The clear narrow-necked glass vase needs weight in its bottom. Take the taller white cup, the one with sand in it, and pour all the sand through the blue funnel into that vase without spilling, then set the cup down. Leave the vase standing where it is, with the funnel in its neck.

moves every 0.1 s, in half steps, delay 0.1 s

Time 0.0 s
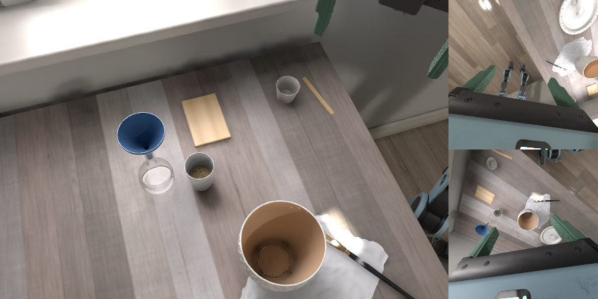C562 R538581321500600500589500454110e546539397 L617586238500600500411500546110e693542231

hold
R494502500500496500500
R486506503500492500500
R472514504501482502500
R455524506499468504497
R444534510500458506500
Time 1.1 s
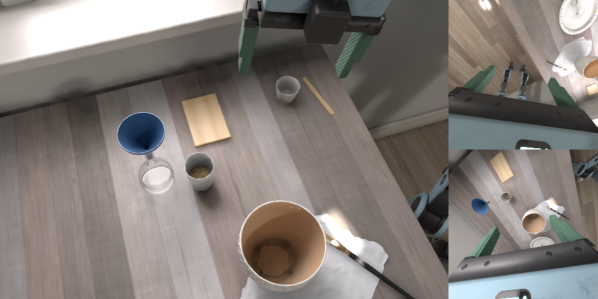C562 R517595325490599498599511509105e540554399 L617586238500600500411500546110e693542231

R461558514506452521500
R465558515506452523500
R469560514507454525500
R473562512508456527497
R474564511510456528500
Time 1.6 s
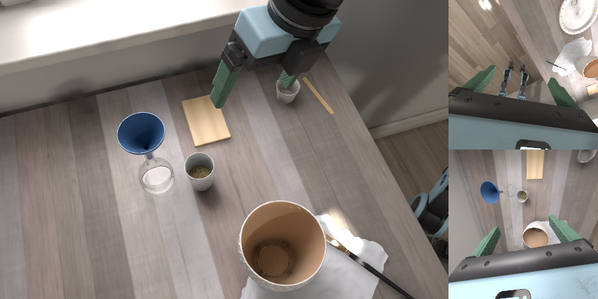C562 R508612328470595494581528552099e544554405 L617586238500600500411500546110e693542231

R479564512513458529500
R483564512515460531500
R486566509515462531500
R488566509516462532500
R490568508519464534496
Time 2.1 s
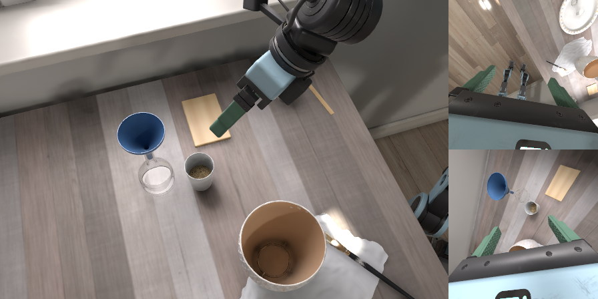C562 R502630331448585490544537582099e546552406 L617586238500600500411500546110e693542231

R494568507521466535500
R494566507522468537500
R495566504523470539500
R499566503524472538500
R501564502524474538500
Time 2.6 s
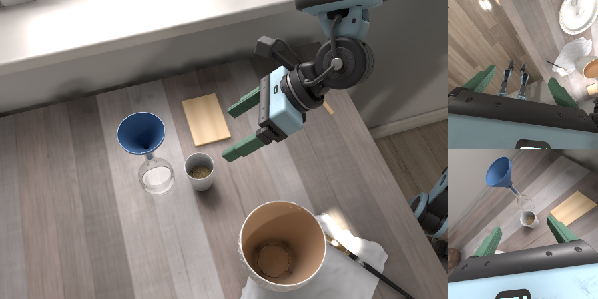C562 R501648333426565486505527596095e539561401 L617586238500600500411500546110e693542231

R500562500525476540497
R502556499524480536500
R504548499519486529500
R502534499515490522500
R502520499509494514500
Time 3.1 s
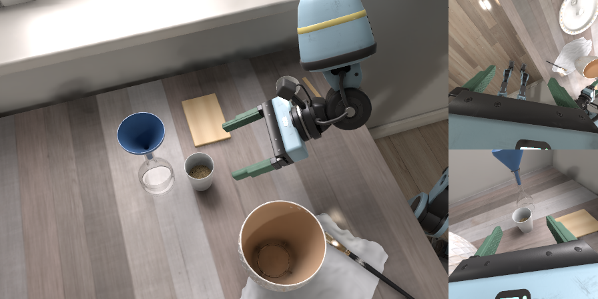C562 R501664333411543482482504598092e534583395 L617586238500600500411500546110e693542231

R502510499505498507500
hold
hold
R497502499500500500497
R487512494500500500497
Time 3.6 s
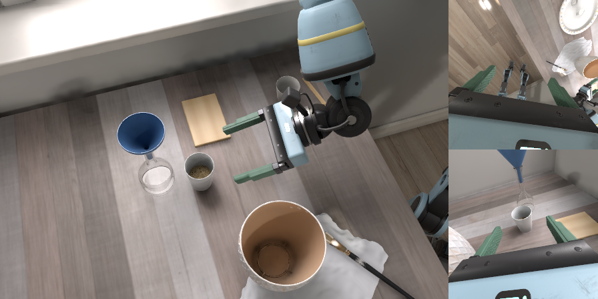C562 R502666333410539482480500598092e534588394 L617586238500600500411500546110e693542231

R475526490500500500497
R458538485
R446542486500500500497
R444536486
R448528487500500500497
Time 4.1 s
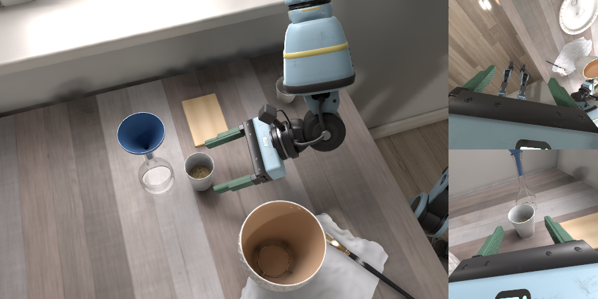C562 R491674330410539482481500598085e534594391 L617586238500600500411500546110e693542231

R461516491
R475508496499500498497
R489502498
R497500499500500500497
hold
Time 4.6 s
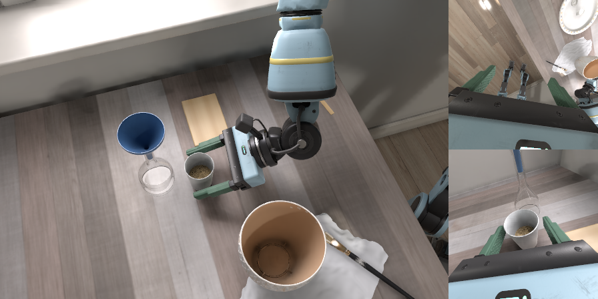C562 R484678328410539482481500598076e534598389 L617586238500600500411500546110e693542231

R500500500500500500497
hold
R500500500500500500497
hold
R500500500500500500497
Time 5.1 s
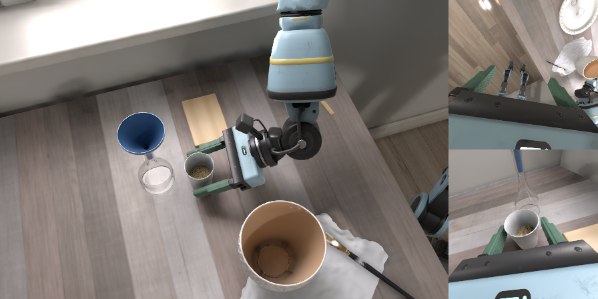C562 R484678328410539482481500598070e534598389 L617586238500600500411500546110e693542231

hold
R500500500500500500497
hold
R500500500500500500497
hold
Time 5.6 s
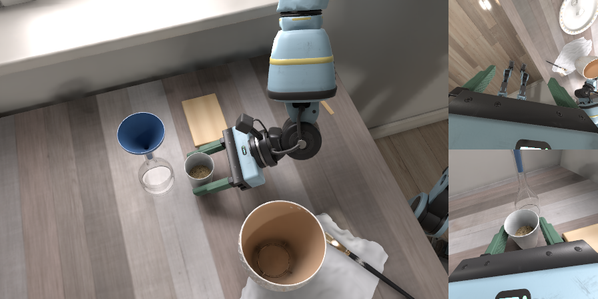C562 R484678328410539482481500598061e534598389 L617586238500600500411500546110e693542231

R500500500500500500497
hold
R500500500500500500497
hold
R500500500500500500497
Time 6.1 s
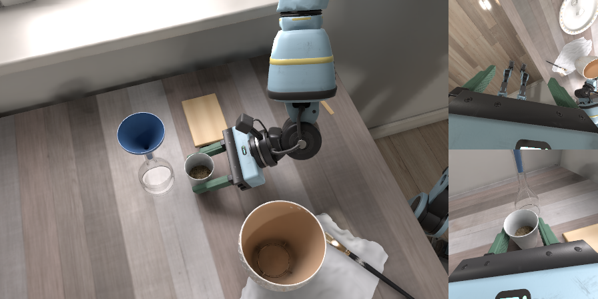C562 R484678328410539482481500598055e534598389 L617586238500600500411500546110e693542231

hold
R500500500500500500497
hold
hold
hold
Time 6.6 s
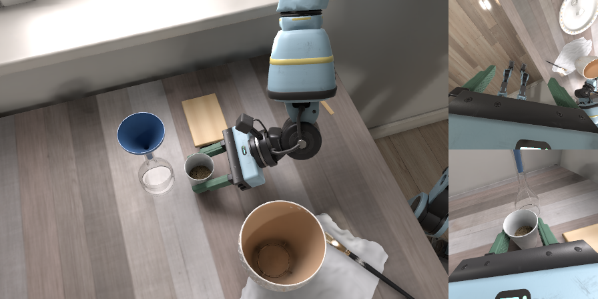C562 R484678328410539482481500598053e534598389 L617586238500600500411500546110e693542231

R503486501
R506466500500498500500
R510438498
R516416498
R517404494493502498500
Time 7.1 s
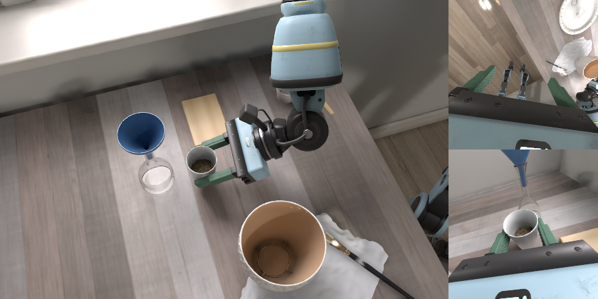C562 R485668328410539481480500598053e534592391 L617586238500600500411500546110e693542231

R511404490484500497500
R503414486475500496500
R498428484468500495500
R495438481463500492500e512456521
R491442480463500492500
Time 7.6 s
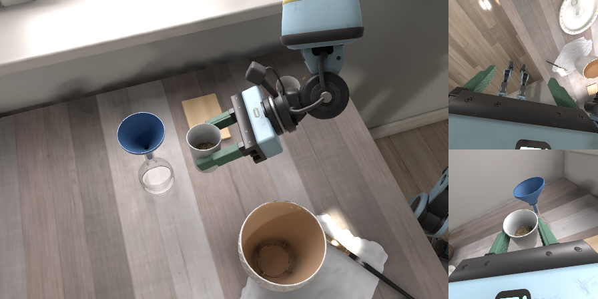C562 R487645325411538473480521596053e535573396 L617586238500600500411500546110e693542231

R488446479464500494500
R486454480466500493500
R481452477464500494500
R479456478463500492500
R477460477465500492500
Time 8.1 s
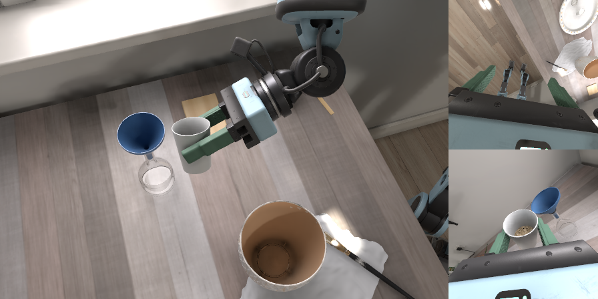C562 R483631318414533461483554582053e538566401 L617586238500600500411500546110e693542231

R472462476466500493500
R466466476464500494500
R460472478464500494500
R455480482468500495500
R457488486473498495500
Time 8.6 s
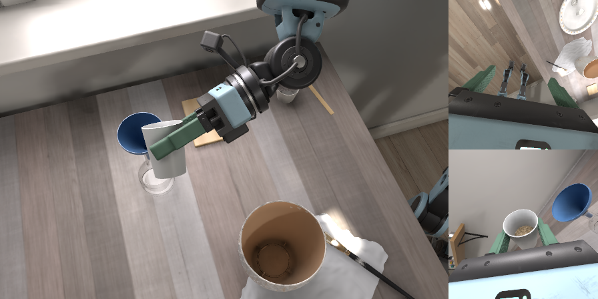C562 R474622312416523452488579560053e538566401 L617586238500600500411500546110e693542231

R463496492482498496500
R473502497489500498500
R487502498
hold
hold
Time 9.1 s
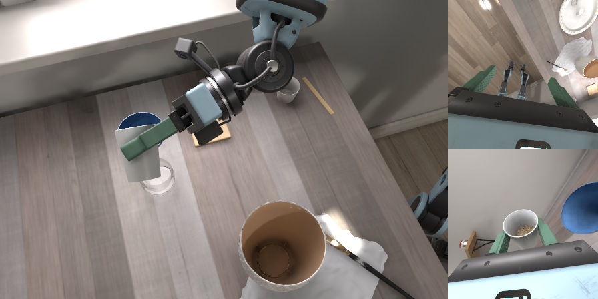C562 R466621310416519448490587549053e537570400 L617586238500600500411500546110e693542231

R501500502
hold
hold
hold
hold
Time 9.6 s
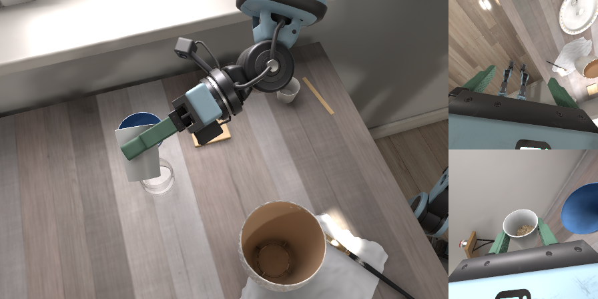C562 R466621311416519449490586549053e537570400 L617586238500600500411500546110e693542231

hold
hold
R499500503489500498500
R498502507479500495500
R498504511475500494500
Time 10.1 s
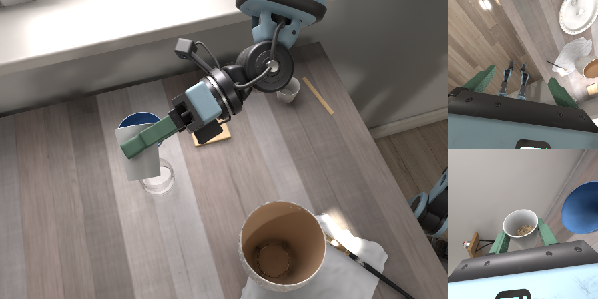C562 R466621311417517448491589544053e537570400 L617586238500600500411500546110e693542231

R497504514472500493500
R496502512470500494500
R496502512471500496500
R497502510473500495500
R498500507475500494500
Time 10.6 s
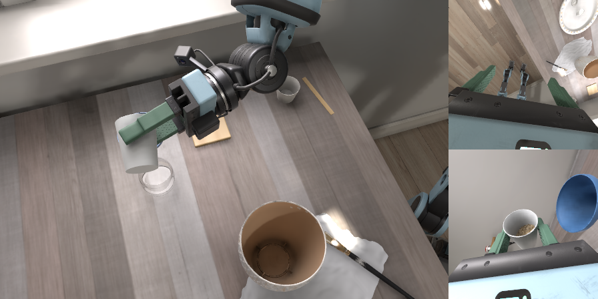C562 R465622314417507444496598519053e537571401 L617586238500600500411500546110e693542231

R498498507477500496500
R498498507479500495500
R500498506483500495500
R499500504487500498500
R499500503489500498500
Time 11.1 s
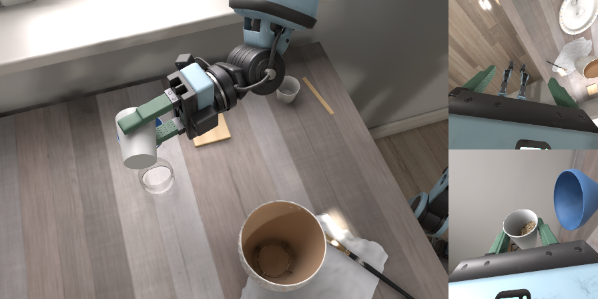C562 R465622316417500444500600500053e537572400 L617586238500600500411500546110e693542231

R499500503490500497500
R499498503493500498500
R501498502494500500500
R501498502496500499500
R499500503496500499500
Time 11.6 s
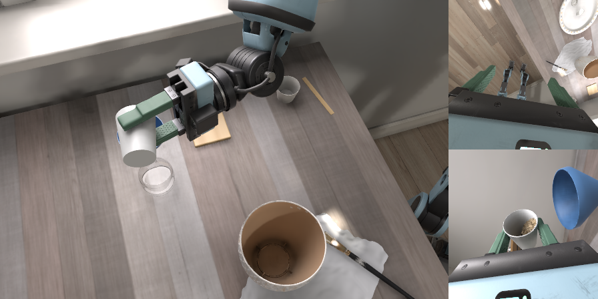C562 R465622317417497444502600492053e537572400 L617586238500600500411500546110e693542231

R499500503496500499500
R500500500497500499500
R500498500497500499500
hold
R501500502497500499500
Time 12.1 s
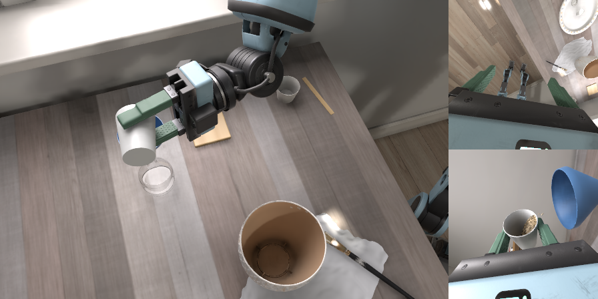C562 R465622317417496444503599489053e537573400 L617586238500600500411500546110e693542231

hold
R500500500498500501500
R500498500
R500500500498500501500
hold
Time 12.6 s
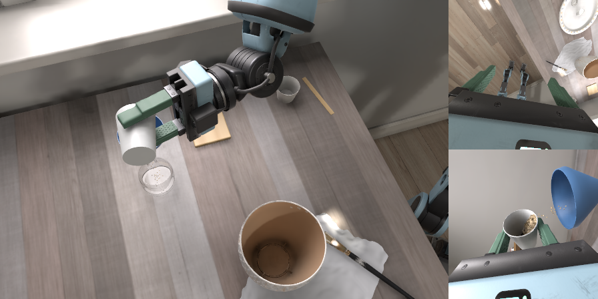C562 R465622317417495444503599487053e537573400 L617586238500600500411500546110e693542231

R500500500497500499500
hold
hold
hold
R501500502498500501500
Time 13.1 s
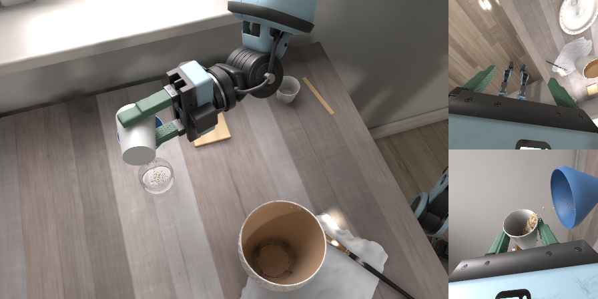C562 R465622317417495444503599486053e536573400 L617586238500600500411500546110e693542231

hold
R500500500
R500500500499500498500
hold
R498498501498500501500
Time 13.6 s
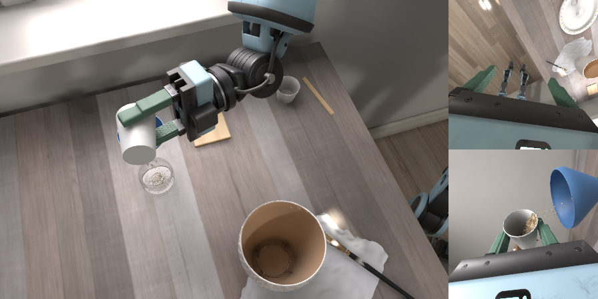C562 R465622318417494444504599485053e536573400 L617586238500600500411500546110e693542231

hold
R500500500
R502500499497500499500
hold
R500500500
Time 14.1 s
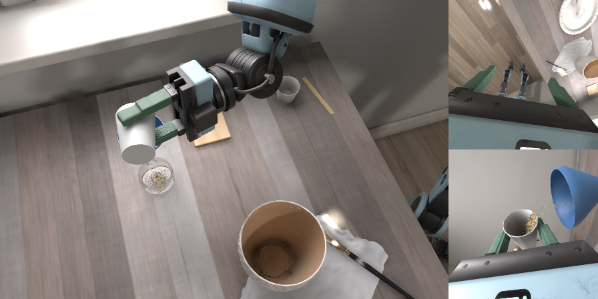C562 R465621318417493444504598483053e536573400 L617586238500600500411500546110e693542231

hold
hold
hold
R501500502497500499500
hold
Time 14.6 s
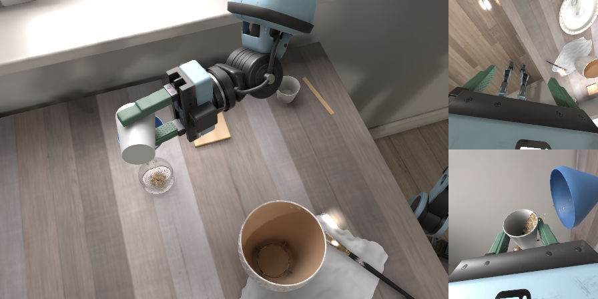C562 R465621318417493444504598483053e536573400 L617586238500600500411500546110e693542231

hold
hold
hold
R500500500498500501500
hold
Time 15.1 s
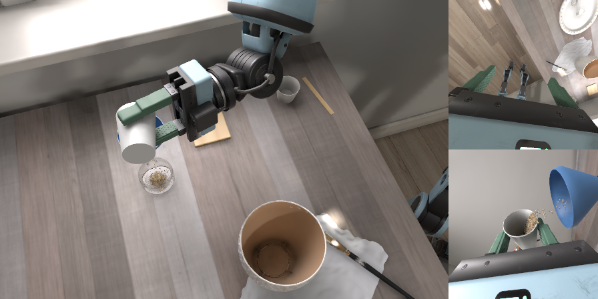C562 R465621318417493444504598482053e536573400 L617586238500600500411500546110e693542231

R500500500
hold
R500498500497500499500
hold
hold
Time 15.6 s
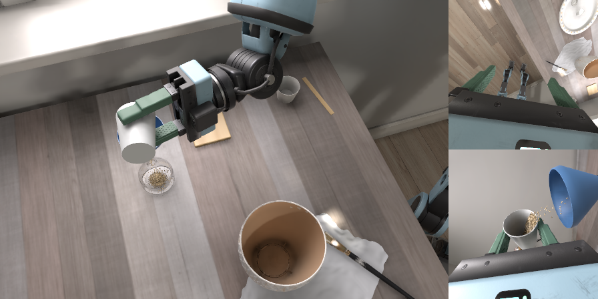C562 R465621318417493444504598480053e536573400 L617586238500600500411500546110e693542231

hold
R498500501498500501500
hold
hold
hold
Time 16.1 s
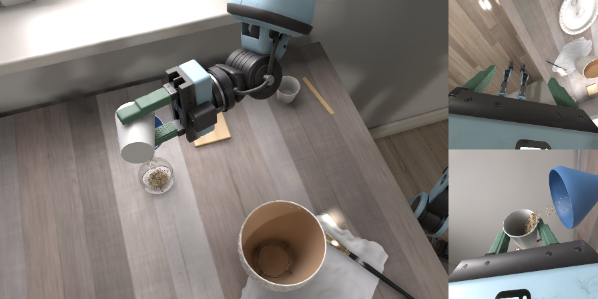C562 R464621318417492444504598479053e536574399 L617586238500600500411500546110e693542231

hold
R501500502497500499500
hold
hold
hold
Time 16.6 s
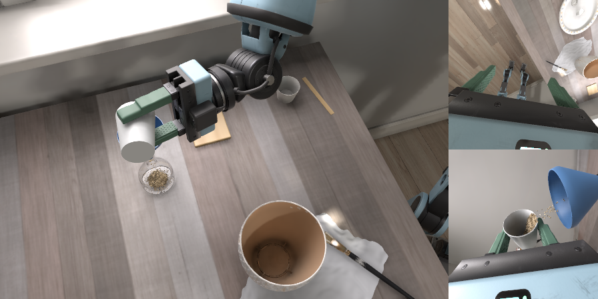C562 R464621318417492444505597478053e536574399 L617586238500600500411500546110e693542231

hold
hold
hold
hold
hold
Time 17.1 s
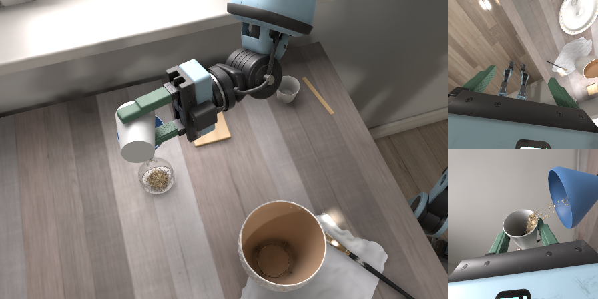C562 R464621318417492444505598478053e536574399 L617586238500600500411500546110e693542231

hold
hold
hold
hold
R500498500498500501500
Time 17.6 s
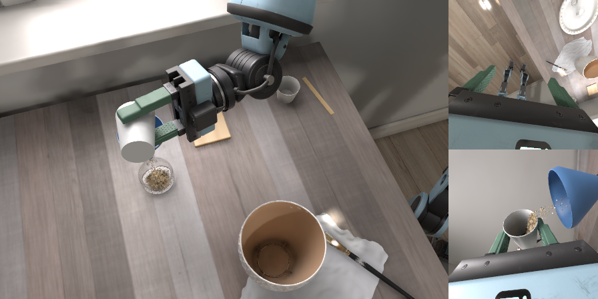C562 R464621318417492444505598478053e536574399 L617586238500600500411500546110e693542231

hold
R500500500497500499500
hold
hold
hold
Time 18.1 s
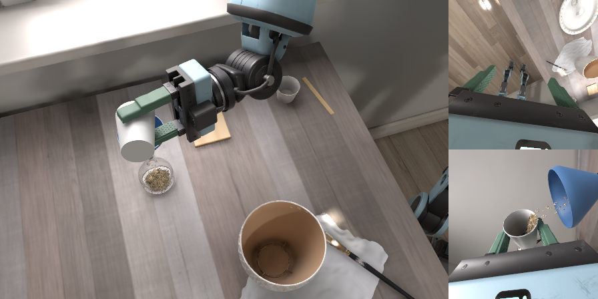C562 R464621318417491445505597477053e536574399 L617586238500600500411500546110e693542231

hold
hold
R500500500497500499500
hold
hold
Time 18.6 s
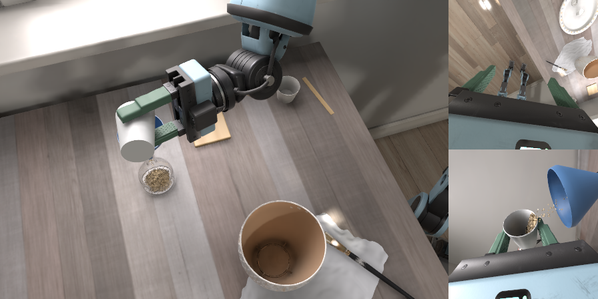C562 R464621318417491445506597476053e536574399 L617586238500600500411500546110e693542231

hold
R501500502498500501500
hold
R500500500
hold
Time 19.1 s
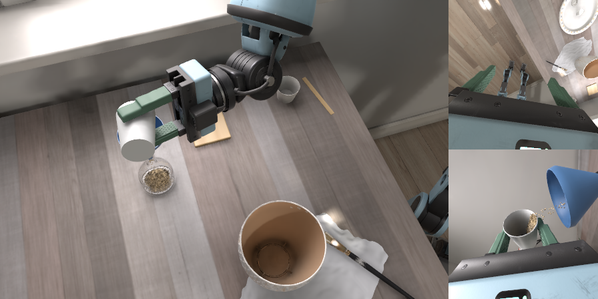C562 R465621318417490445505597475053e536574399 L617586238500600500411500546110e693542231

R500498500497500499500
hold
hold
hold
R498500501
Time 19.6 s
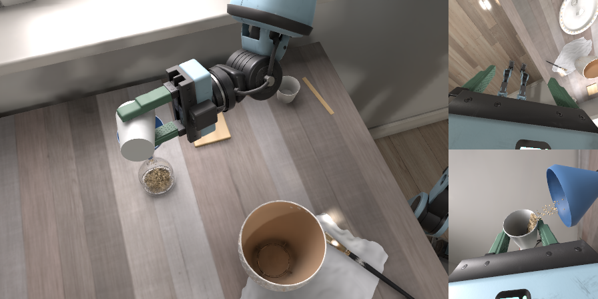C562 R465621318417490445506596474053e536574399 L617586238500600500411500546110e693542231

R498500501498500501500
R500500500
hold
hold
R501498502497500499500
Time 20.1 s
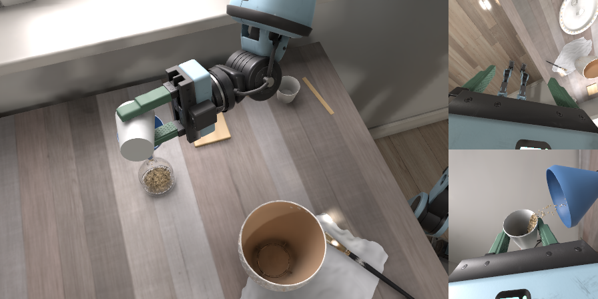C562 R464621318417489445506596473053e536574399 L617586238500600500411500546110e693542231

hold
hold
hold
hold
hold
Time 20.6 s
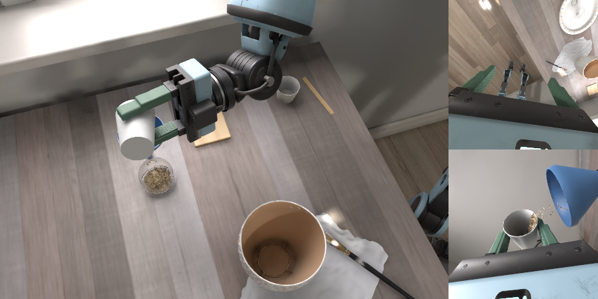C562 R464621319417489445506596472053e536574399 L617586238500600500411500546110e693542231

R500500500498500501500
hold
R500500500497500499500
hold
hold
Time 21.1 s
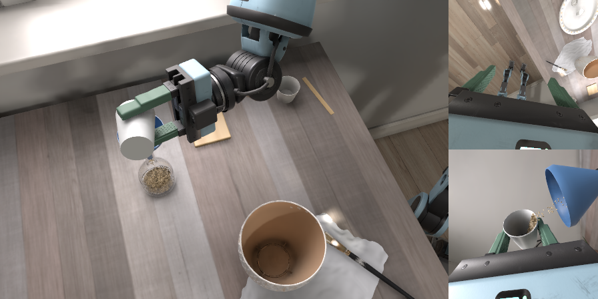C562 R464621319417489445506595470053e536574399 L617586238500600500411500546110e693542231

hold
hold
R498498501
R498498501497500499500
hold
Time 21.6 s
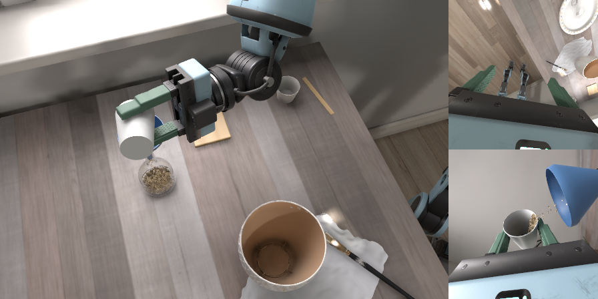C562 R464621319417489445507595470053e536574399 L617586238500600500411500546110e693542231

hold
hold
R501500502498500501500
hold
hold
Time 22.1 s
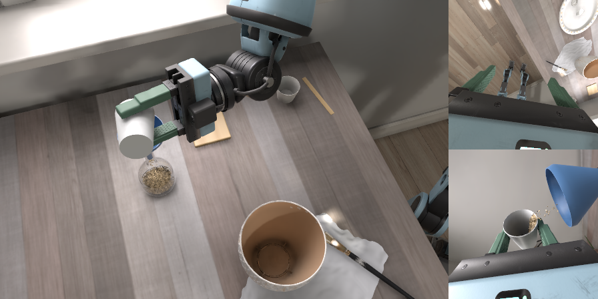C562 R464621319417488445507595469053e536574399 L617586238500600500411500546110e693542231

hold
R500500500497500499500
hold
hold
hold
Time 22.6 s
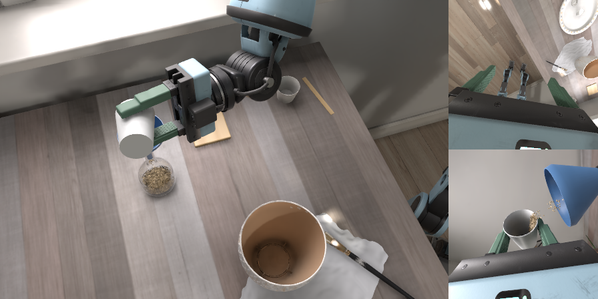C562 R464621319417488446507594468053e536574399 L617586238500600500411500546110e693542231

hold
hold
R500500500498500501500
hold
hold
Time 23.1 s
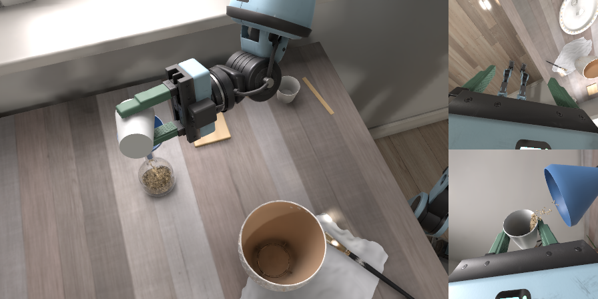C562 R464621319417487446507594467053e536575399 L617586238500600500411500546110e693542231

R500498500497500499500
hold
hold
hold
R501500502500500500497
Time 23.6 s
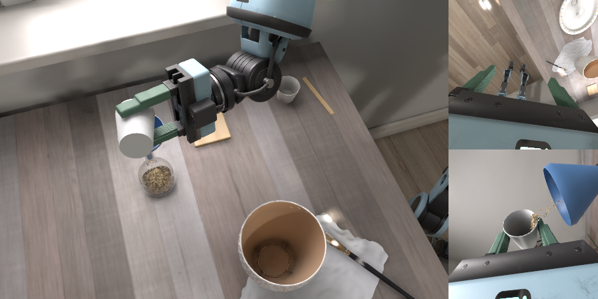C562 R464621319417487446507594466053e536575399 L617586238500600500411500546110e693542231

hold
hold
hold
hold
hold
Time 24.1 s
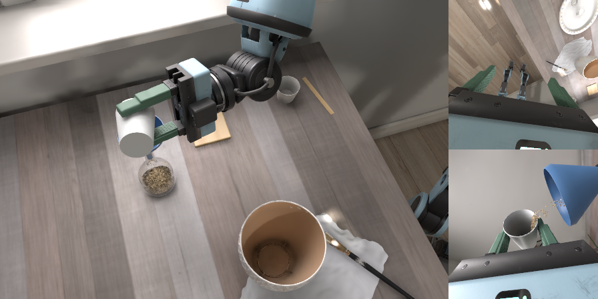C562 R464621319417487446507594466053e536574399 L617586238500600500411500546110e693542231

hold
R498500501497500499500
hold
R500500500
hold
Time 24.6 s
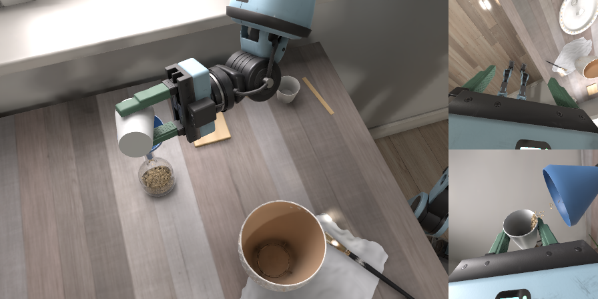C562 R464621319417487446508593465053e536575399 L617586238500600500411500546110e693542231

R500500500498500501500
hold
R500500500
hold
hold
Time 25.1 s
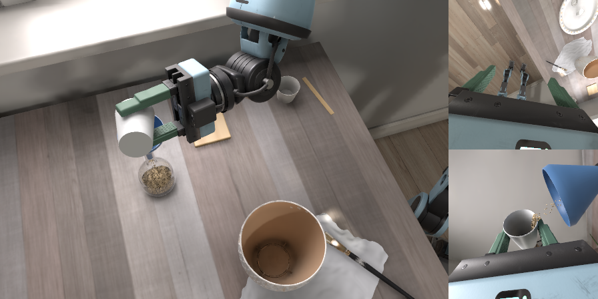C562 R464621319417486446508593464053e536575399 L617586238500600500411500546110e693542231

R500500500497500499500
hold
hold
hold
hold
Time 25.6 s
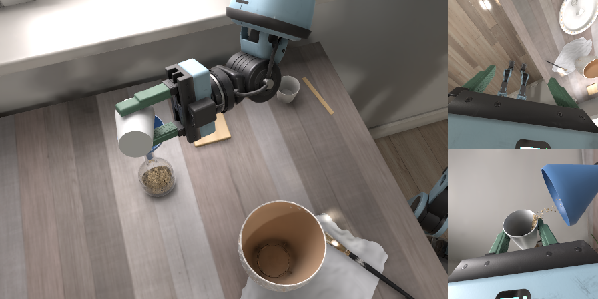C562 R464621319417486446508593463053e536575399 L617586238500600500411500546110e693542231

R501500502498500501500
hold
hold
R500500500499500498500
hold
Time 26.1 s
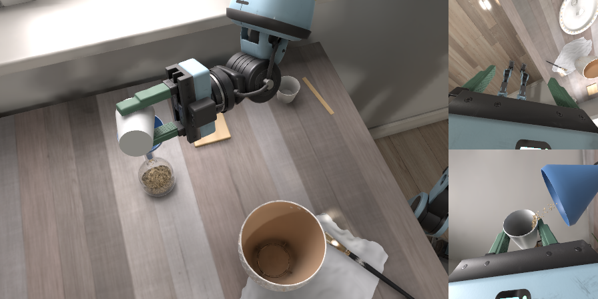C562 R464621320417485446508592462053e536575399 L617586238500600500411500546110e693542231

R498498501498500501500
hold
R500500500
hold
R500500500497500499500
